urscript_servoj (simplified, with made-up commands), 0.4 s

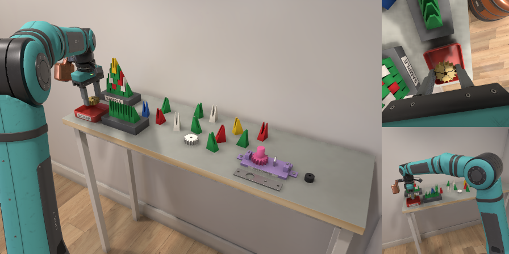R joints -56 14 91 0 76 -54, 466 606 69, 0 0 -100, -94 -35 0, 49. Camera 84 -456 587, 54 66 -52, 77 -63 -1
servoj([-0.9818, 0.2366, 1.5837, -0.0011, 1.3199, -0.9412])
rq_move(142)

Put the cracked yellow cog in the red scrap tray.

servoj([-0.9847, 0.2472, 1.6164, -0.0011, 1.2767, -0.9381])
rq_move(156)
